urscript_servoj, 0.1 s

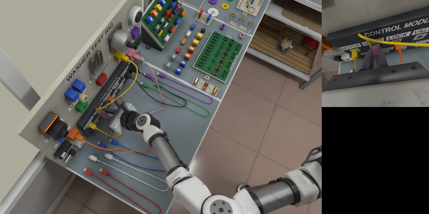R joints -70 94 114 92 -32 -34 100, 891 289 141, 79 22 -58, 27 -96 0, 16. Torso joints 684. Camera 543 465 1095, 21 -34 -92, -72 -69 9
servoj([-1.2153, 1.6341, 1.9822, 1.6082, -0.5563, -0.5909, 1.7485])
rq_move(218)
set_torso([0.684])

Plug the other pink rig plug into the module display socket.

servoj([-1.1896, 1.6316, 1.9870, 1.5653, -0.5713, -0.5747, 1.7594])
rq_move(255)
